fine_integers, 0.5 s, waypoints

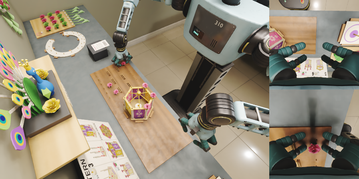R 385 -360 7, 0 0 -100, -100 1 0, 36, tips 19 -26 111, 19 26 111, -19 26 111, -19 -26 111. L 425 293 210, 1 0 -100, 0 100 0, 36, tips 19 26 110, 19 -26 111, -19 -26 110, -19 26 110. Base. Camera 709 322 789, -30 -47 -83, -85 53 0
38506,-35964,663,22136,-22281,-50,3629,1857,-2623,11095,1857,2626,11066,-1857,2628,11057,-1857,-2643,11074,42543,29317,21034,-26,31352,-2,3618,1857,2606,11036,1857,-2631,11060,-1857,-2616,11045,-1857,2609,11037,0,0,0

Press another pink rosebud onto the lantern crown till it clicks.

38506,-35964,63,22146,-22306,48,2957,1858,-2299,10965,1857,2222,10952,-1857,2219,10947,-1857,-2329,10959,42504,29404,21065,-42,31382,-16,3604,1857,2626,11030,1857,-2689,11051,-1857,-2634,11041,-1857,2644,11035,-57,14,0
